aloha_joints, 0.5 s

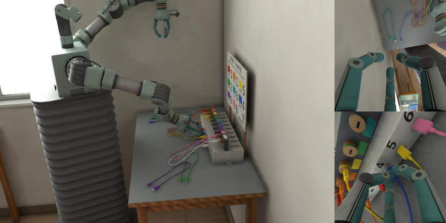R joints 71 22 -123 86 35 -86 -28, 632 -200 42, 79 -27 -55, -52 18 -84, 2, tips 0 0 142, 13 4 145, -13 4 145. L joints 129 10 -132 43 -84 123 -110, 599 178 528, 0 0 -100, 0 -100 0, 30, tips 0 23 147, 20 -11 147, -20 -11 147. Torso joints 443. Camera -118 -1737 902, 32 86 -39, 93 -37 -7
[2.252, 0.182, -2.299, 0.754, -1.467, 2.140, -1.926, 0.21, 0.000, 0.023, 0.147, 0.020, -0.011, 0.147, -0.020, -0.011, 0.147, 1.240, 0.383, -2.153, 1.494, 0.608, -1.509, -0.483, 0.02, 0.000, 0.000, 0.142, 0.013, 0.004, 0.145, -0.013, 0.004, 0.145, 0.443]

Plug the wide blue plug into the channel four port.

[2.250, 0.179, -2.301, 0.748, -1.467, 2.142, -1.930, 0.21, 0.000, 0.023, 0.147, 0.020, -0.012, 0.147, -0.020, -0.012, 0.147, 1.244, 0.382, -2.154, 1.478, 0.604, -1.490, -0.493, 0.00, 0.000, -0.003, 0.142, 0.002, 0.000, 0.139, -0.003, 0.000, 0.139, 0.443]
